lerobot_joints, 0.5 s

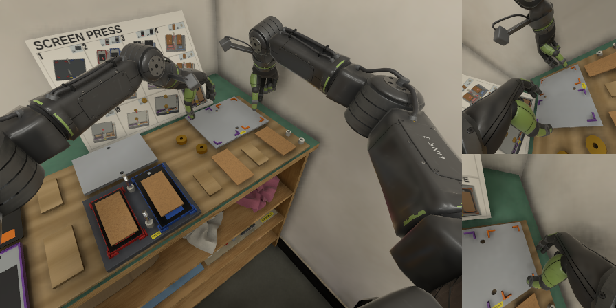R joints 87 32 -77 54 62 -83 54, 658 -304 64, -19 12 -97, 82 -52 -23, 60, tips 15 9 125, 23 84 125, 6 84 125, -10 41 66, -21 39 60. L joints 89 0 -84 49 88 -46 -4, 645 -126 98, 12 -15 -98, -61 77 -19, 70, tips 15 -4 124, 24 -89 125, 7 -89 125, -10 -41 66, -22 -39 60. Torso joints 296. Base. Head -19 46. Camera 101 -29 466, 66 -22 -72, -32 -95 0
{"right_j1.pos": 87.2, "right_j2.pos": 32.1, "right_j3.pos": -77.4, "right_j4.pos": 54.2, "right_j5.pos": 62.3, "right_j6.pos": -82.8, "right_j7.pos": 53.6, "right_grip.pos": 63, "right_thumb_x.pos": 14.9, "right_thumb_y.pos": 8.9, "right_thumb_z.pos": 124.8, "right_index_x.pos": 23.4, "right_index_y.pos": 84.0, "right_index_z.pos": 125.1, "right_middle_x.pos": 6.1, "right_middle_y.pos": 84.4, "right_middle_z.pos": 125.5, "right_ring_x.pos": -9.9, "right_ring_y.pos": 40.7, "right_ring_z.pos": 65.8, "right_little_x.pos": -21.5, "right_little_y.pos": 38.9, "right_little_z.pos": 59.6, "left_j1.pos": 89.2, "left_j2.pos": 0.2, "left_j3.pos": -83.8, "left_j4.pos": 48.9, "left_j5.pos": 88.2, "left_j6.pos": -46.0, "left_j7.pos": -4.3, "left_grip.pos": 73, "left_thumb_x.pos": 15.0, "left_thumb_y.pos": -4.2, "left_thumb_z.pos": 124.4, "left_index_x.pos": 24.1, "left_index_y.pos": -89.0, "left_index_z.pos": 125.3, "left_middle_x.pos": 6.7, "left_middle_y.pos": -89.1, "left_middle_z.pos": 125.3, "left_ring_x.pos": -10.2, "left_ring_y.pos": -40.7, "left_ring_z.pos": 65.6, "left_little_x.pos": -21.7, "left_little_y.pos": -39.3, "left_little_z.pos": 59.5, "t1.pos": 296.1, "forward.pos": 0.0, "left.pos": 0.0, "turn_left.pos": 0.0, "pan.pos": -18.9, "tilt.pos": 45.9}

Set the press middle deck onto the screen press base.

{"right_j1.pos": 86.6, "right_j2.pos": 32.2, "right_j3.pos": -77.5, "right_j4.pos": 54.7, "right_j5.pos": 61.9, "right_j6.pos": -82.3, "right_j7.pos": 54.1, "right_grip.pos": 63, "right_thumb_x.pos": 15.0, "right_thumb_y.pos": 8.8, "right_thumb_z.pos": 124.8, "right_index_x.pos": 23.4, "right_index_y.pos": 84.2, "right_index_z.pos": 125.1, "right_middle_x.pos": 6.0, "right_middle_y.pos": 84.5, "right_middle_z.pos": 125.4, "right_ring_x.pos": -10.0, "right_ring_y.pos": 40.7, "right_ring_z.pos": 65.8, "right_little_x.pos": -21.3, "right_little_y.pos": 38.9, "right_little_z.pos": 59.7, "left_j1.pos": 84.6, "left_j2.pos": -2.1, "left_j3.pos": -82.8, "left_j4.pos": 44.2, "left_j5.pos": 88.0, "left_j6.pos": -42.6, "left_j7.pos": -9.8, "left_grip.pos": 73, "left_thumb_x.pos": 15.0, "left_thumb_y.pos": -4.7, "left_thumb_z.pos": 124.4, "left_index_x.pos": 24.1, "left_index_y.pos": -88.8, "left_index_z.pos": 125.3, "left_middle_x.pos": 6.7, "left_middle_y.pos": -89.0, "left_middle_z.pos": 125.2, "left_ring_x.pos": -10.3, "left_ring_y.pos": -40.6, "left_ring_z.pos": 65.7, "left_little_x.pos": -21.5, "left_little_y.pos": -39.4, "left_little_z.pos": 59.5, "t1.pos": 296.1, "forward.pos": 0.0, "left.pos": 0.0, "turn_left.pos": 0.0, "pan.pos": -18.9, "tilt.pos": 45.9}
